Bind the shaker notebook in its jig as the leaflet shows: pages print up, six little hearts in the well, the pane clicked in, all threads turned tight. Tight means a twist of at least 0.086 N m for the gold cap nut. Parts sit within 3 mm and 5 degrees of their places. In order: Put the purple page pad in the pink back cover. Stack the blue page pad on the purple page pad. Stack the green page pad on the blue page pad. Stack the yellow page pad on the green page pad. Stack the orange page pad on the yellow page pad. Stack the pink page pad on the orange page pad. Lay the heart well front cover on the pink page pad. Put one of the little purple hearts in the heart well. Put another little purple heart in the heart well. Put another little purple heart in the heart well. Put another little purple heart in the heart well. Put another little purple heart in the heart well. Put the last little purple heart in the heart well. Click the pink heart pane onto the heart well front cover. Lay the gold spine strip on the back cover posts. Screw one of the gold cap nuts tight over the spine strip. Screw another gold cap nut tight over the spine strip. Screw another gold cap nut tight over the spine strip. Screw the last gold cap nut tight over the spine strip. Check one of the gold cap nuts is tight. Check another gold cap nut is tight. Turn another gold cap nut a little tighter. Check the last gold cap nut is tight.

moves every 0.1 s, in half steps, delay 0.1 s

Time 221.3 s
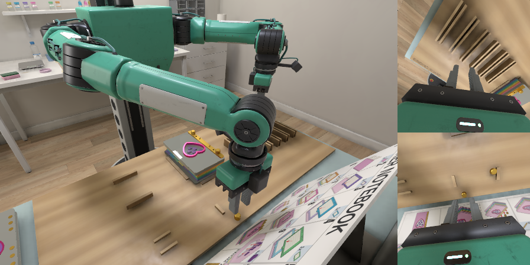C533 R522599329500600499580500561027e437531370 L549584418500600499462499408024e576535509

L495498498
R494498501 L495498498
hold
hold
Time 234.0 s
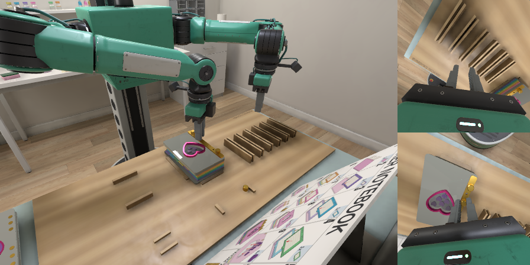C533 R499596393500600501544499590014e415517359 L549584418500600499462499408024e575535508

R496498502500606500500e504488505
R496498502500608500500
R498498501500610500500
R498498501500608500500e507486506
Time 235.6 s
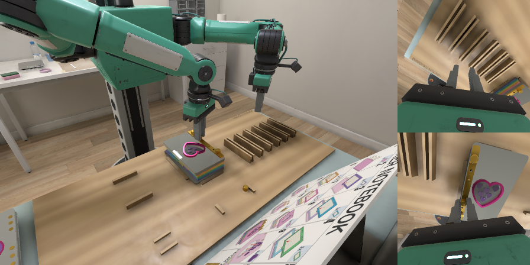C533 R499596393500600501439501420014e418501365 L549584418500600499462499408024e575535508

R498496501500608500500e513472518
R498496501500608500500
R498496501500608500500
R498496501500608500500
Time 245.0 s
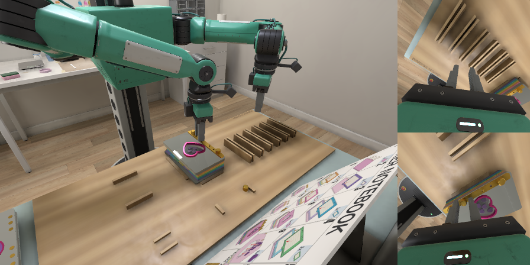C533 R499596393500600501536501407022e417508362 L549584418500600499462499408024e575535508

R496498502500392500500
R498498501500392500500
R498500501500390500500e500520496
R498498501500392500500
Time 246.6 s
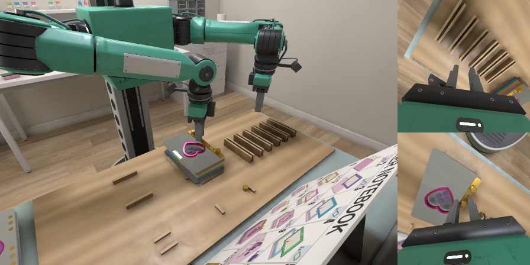C533 R499596393500600501520499598014e414518359 L549584418500600499462499408024e575535508

hold
R498498501500508500500
R498498501500546500500
R498498501500588500500
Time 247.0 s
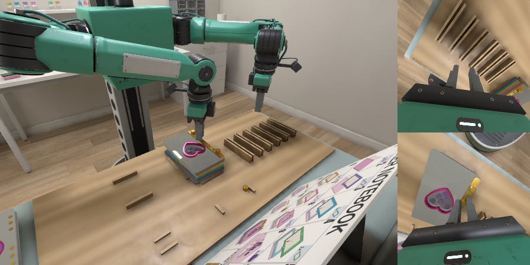C533 R499596393500600501522499597014e414518359 L549584418500600499462499408024e575535508

R498498501500606500500
R497498499500608500500e504486505
R497498499500608500500
R496498502500610500500
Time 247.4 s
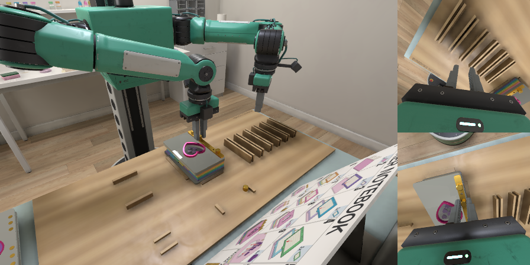C533 R499596393500600501588500548014e415516359 L549584418500600499461499408024e575535508

R496498502500608500500e504486505
R496498502500608500500
R496498502500608500500
R496498502502610499500e507488506
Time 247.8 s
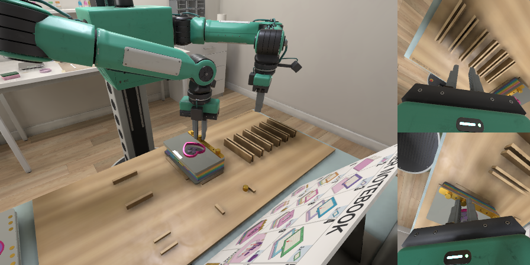C533 R499596393500600501597500477014e416512360 L549584418500600499461499408024e576535508

R496496502502610499500
R498496501500608500500
R498496501500608500500e509482509
R498496501500608500500
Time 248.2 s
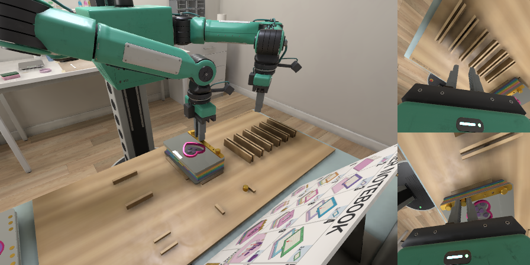C533 R499596393500600501539501408014e416509361 L549584418500600499461499408024e575535508

R498496501500610500500
R498496501500608500500e510478511
R498496501500608500500
R498496501500608500500
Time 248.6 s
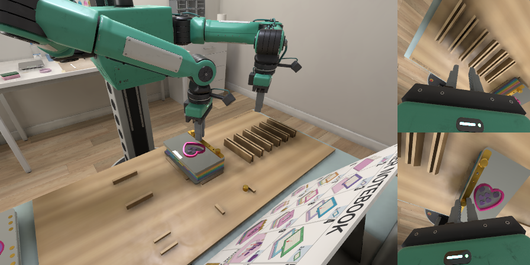C533 R499596393500600501467501406014e418504364 L549584418500600499461499408024e575535508

R498496501500610500500e511476515
R496496502500608500500
R496496502500608500500
R498496501500608500500
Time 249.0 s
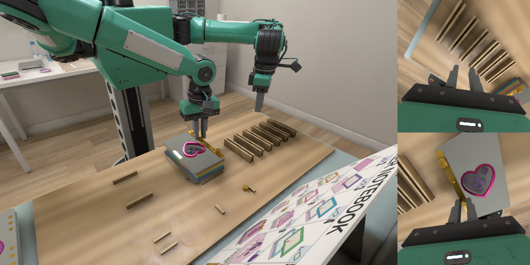C533 R499596393500600501404500471014e419498367 L549584418500600499462499408024e575535508

R498496501500608500500e514472520
R498496501500602500500
R498496501500562500500
R498496501500522500500
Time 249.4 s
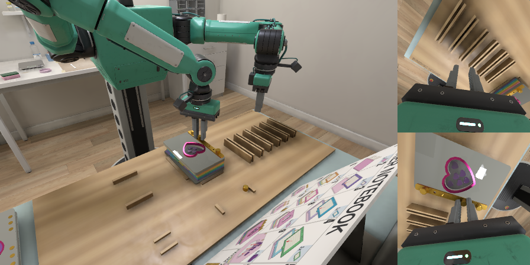C533 R499597393500600501411499545014e422492371 L549584418500600499461499408024e575535508

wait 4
R498494501
hold
hold
R498494501500500500510
R498494501500500500509
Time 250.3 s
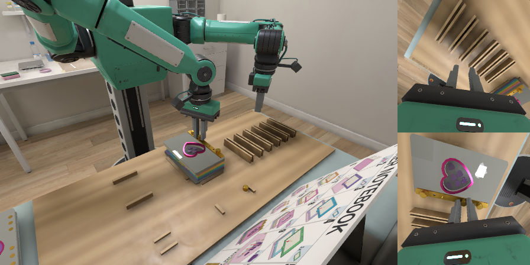C533 R499597393500600501413499549014e422491371 L549584418500600499461499408024e575535508

hold
hold
R496500500500476500500
R496498500500430500500
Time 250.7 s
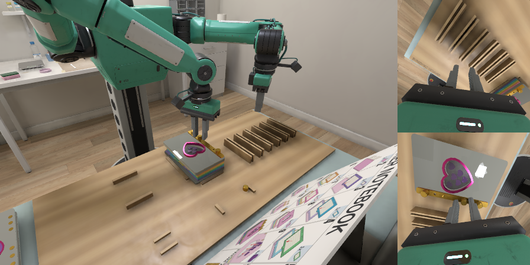C533 R499596393500600501413499548023e422491371 L549584418500600499462499408024e575535508

R496498502500402500500
R498500501500394500500
R498500501499392498500e492530484
R498498501499390498500
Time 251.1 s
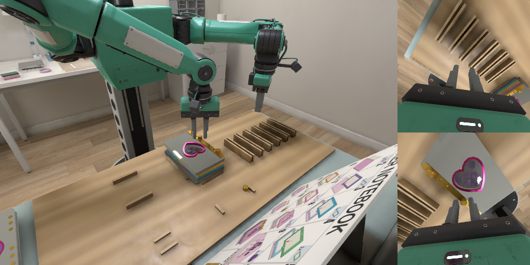C533 R499596393499600501401499485023e420497367 L549584418500600499462499408024e575535508

R498498501500390500500
R496498500500392500500
R497498499500392500500e494526487
R498500501500392500500
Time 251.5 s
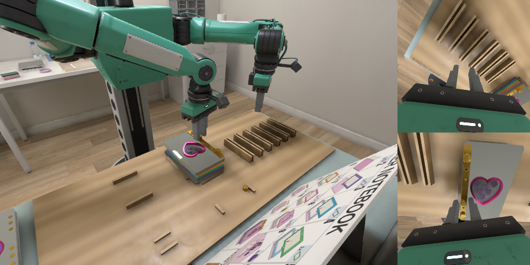C533 R499596393500600501445501416023e418503364 L549584418500600499462499408024e575535508

R498500501500392500500
R496498502500392500500e496524491
R496498500500390500500
R498498501502390499500e497520493
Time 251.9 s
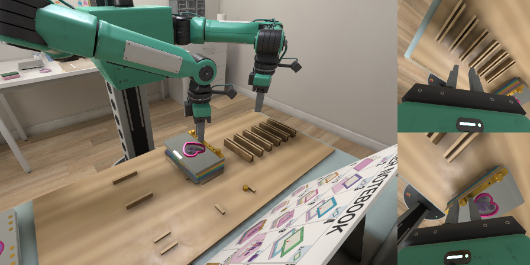C533 R499596393499600501525501403023e417508362 L549584418500600499462499408024e575535508

R498500501502394499500
R498498501499392498500
R496500502499392498500
R498498501500390500500e498514496
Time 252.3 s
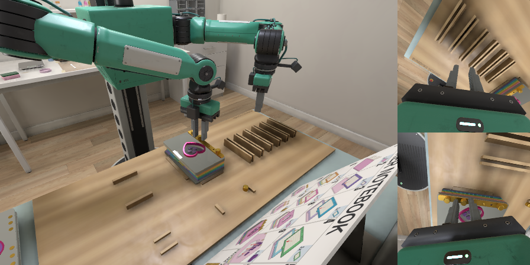C533 R499596393500600501583501444023e416512360 L549584418500600499462499408024e575535508

R497498499500390500500
R498498501500390500500
R498498501500392500500
R498498501500392500500e501514497
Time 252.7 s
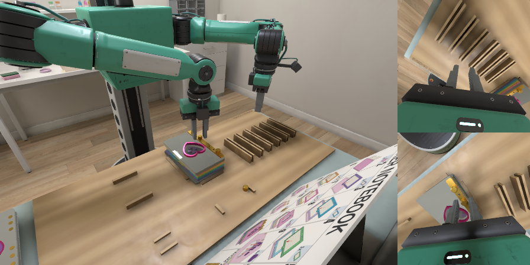C533 R499596393500600501594500535023e415515359 L549584418500600499462499408024e575535508

R498498501500392500500
R496500502500392500500
R496500502500418500500
R498498501499460498500
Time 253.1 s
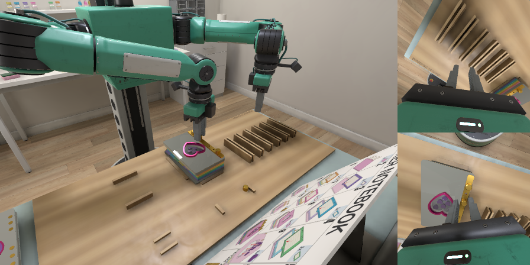C533 R499596393499600501537499593023e414518359 L549584418500600499462499408024e575535508

hold
hold
R497500499500502500478
hold
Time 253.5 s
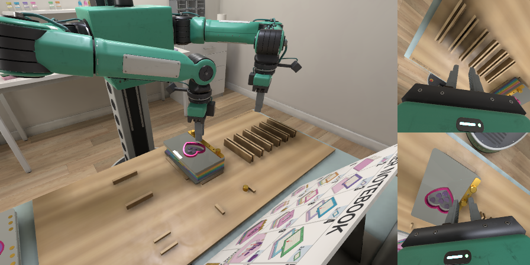C533 R499596393500600501520499598023e414519358 L549584418500600499461499408024e575535508

hold
hold
R498500501500508500500
R498500501500546500500e503492503
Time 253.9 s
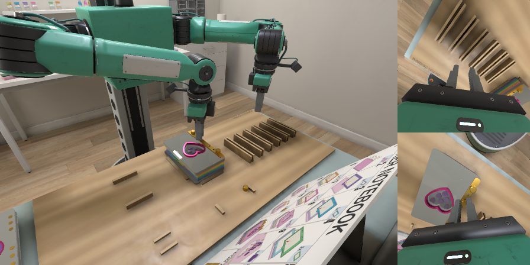C533 R499596393500600501520499598013e414519358 L549584418500600499462499408024e575535508

R498500501500586500500
R498500501500606500500
R497498499500608500500e504486505
R497498499500608500500
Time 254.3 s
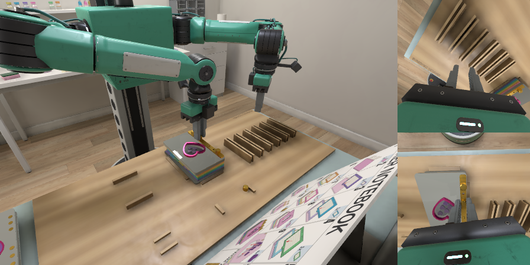C533 R499596393500600501576499565013e415517359 L549584418500600499462499408024e575535508

R497498499500610500500
R498498501500608500500
R498498501500608500500e507486506
R497498499500608500500
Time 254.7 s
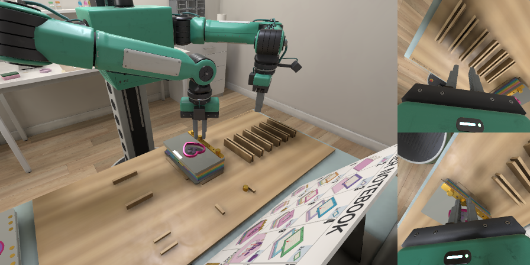C533 R499596393500600501600500497013e415514360 L549584418500600499462499408024e575535508

R496498500500610500500
R496498500500610500500e505484506
R496498502500610500500
R498498501500610500500
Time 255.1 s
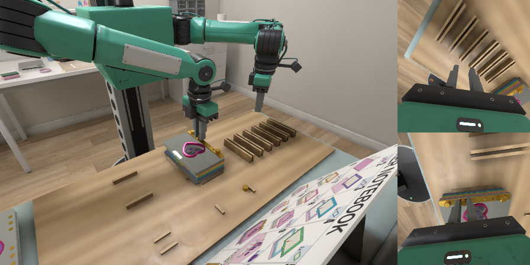C533 R499596393500600501557501418013e416510361 L549584418500600499462499408024e575535508

R496498502501608502500e509482509
R496498502501608502500
R496498502500608500500
R498498501500610500500e507478510
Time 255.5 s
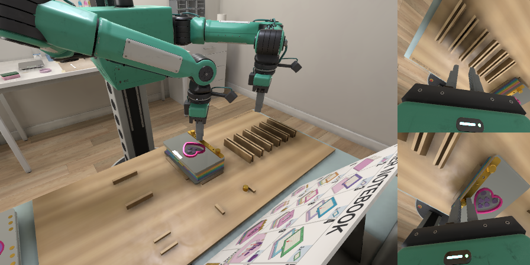C533 R499596393500600501477501403013e417506363 L549584418500600499461499408024e575535508

R498498501500608500500
R498498501500608500500
R498498501500608500500
R498496501500608500500e512474516
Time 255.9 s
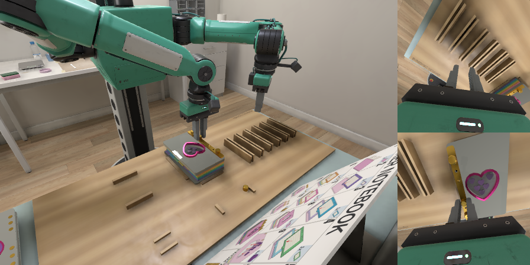C533 R499596393500600501412500452013e418501365 L549584418500600499461499408024e575535508

R499496503500608500500
R499496503500608500500
R498496501500600500500
R498496501500562500500
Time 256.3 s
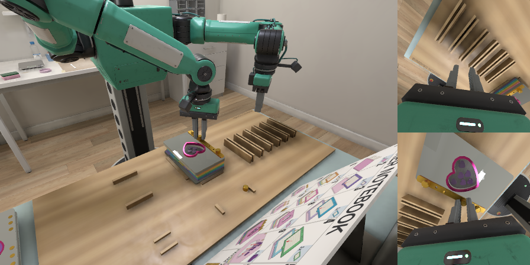C533 R499596393500600501405500532013e421494369 L549584418500600499461499408024e575535508

R498496501500522500500
hold
hold
R498496501500498500510
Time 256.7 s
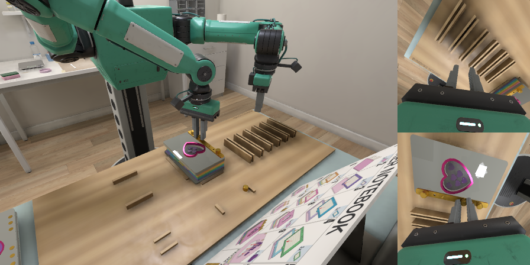C533 R499596393500600501413499549013e421492371 L549584418500600499461499408024e575535508

R498496501500500500509
R498496501500500500500
hold
R496500500500492500500
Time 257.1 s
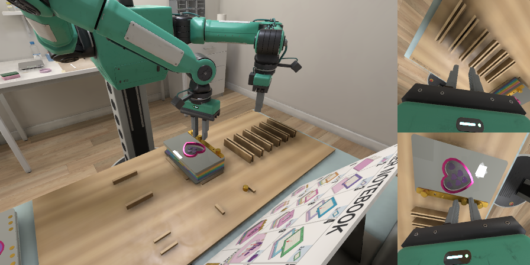C533 R499596393500600501413499549022e421492371 L549584418500600499462499408024e575535508

R496500500500454500500
R496500502500412500500e495526485
R498500501500394500500
R498498501500392500500
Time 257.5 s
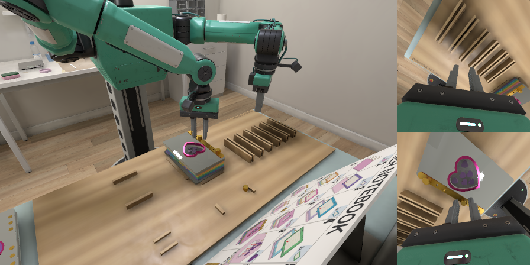C533 R499596393499600501400499506022e421495369 L549584418500600499462499408024e575535508

R497498499500390500500
R497500499499392498500
R496500502499392498500e494526487
R496498502500392500500
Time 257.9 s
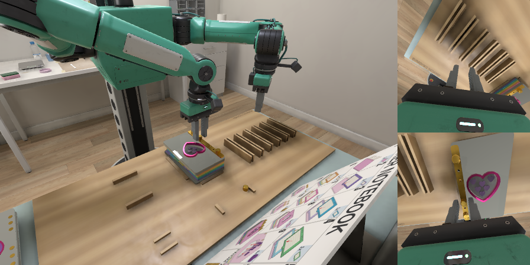C533 R499596393500600501429501430022e418501365 L549584418500600499462499408024e575535508

R498498501500392500500
R497498499500390500500
R498500501500390500500e497520493
R498500501500392500500
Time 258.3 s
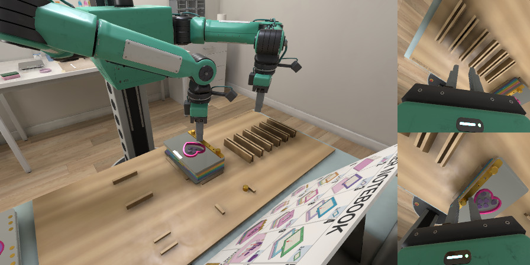C533 R499596393499600501505501400022e417507362 L549584418500600499462499408024e575535508

R498498501500392500500
R497498499500390500500
R498498501502392499500
R496500502502394499500e497516495
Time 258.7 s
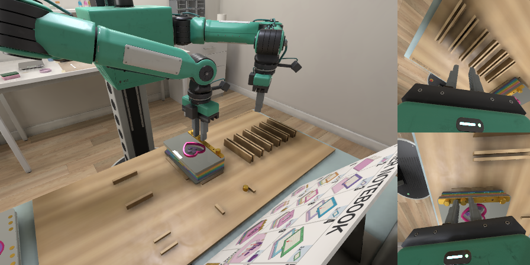C533 R499596393499600501578501437022e416511361 L549584418500600499462499408024e575535508

R496498502499394498500
R498498501499400498500
R498500501500436500500
hold
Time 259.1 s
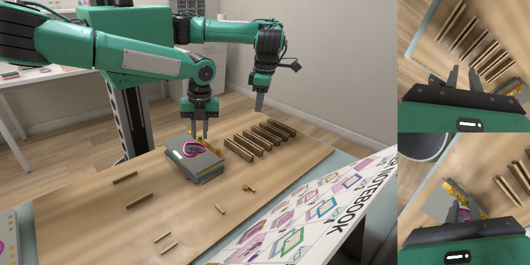C533 R499596393500600501600500502022e415514360 L549584418500600499462499408024e575535508

R498498501500496500500
hold
R496498500500500500478
hold
